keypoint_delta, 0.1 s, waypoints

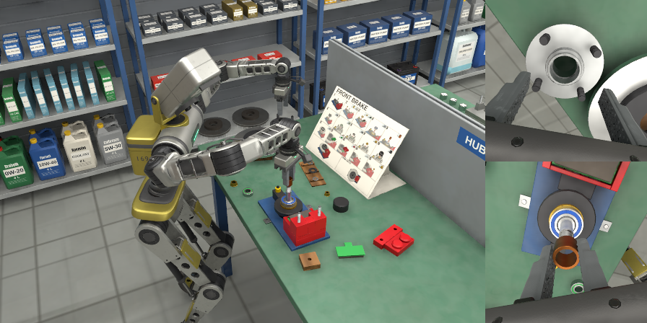R 115 984 1266, 1 100 0, -61 1 -80, 26. L 137 1027 1856, 0 100 0, -36 0 -93, 78. Base. Camera 1149, -3 58 81, 100 5 0

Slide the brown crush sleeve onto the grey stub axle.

R500528501486501479516500518 L500500500 B500500500
